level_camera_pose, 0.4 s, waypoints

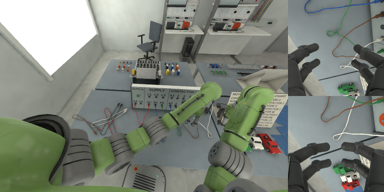R 488 574 270, 0 100 0, 41 0 91, 20, tips 18 -18 130, 18 18 131, -18 18 131, -18 -17 130. L 299 573 295, 0 100 0, 41 0 91, 68, tips 18 42 144, 18 -42 144, -18 -42 144, -18 42 144. Base. Head 14 50. Camera 1658, 0 77 64, 100 0 0
R622643317500600500541500591020t500500500i500500500m500500500r500500500 L575643324500600500541500591068t500500500i500500500m500500500r500500500 B500500500 E500500

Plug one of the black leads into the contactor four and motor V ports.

R621643317500600500541500591020t500500501 L574643324500600500541500591068t501499501i500501499r500499499 B440598524
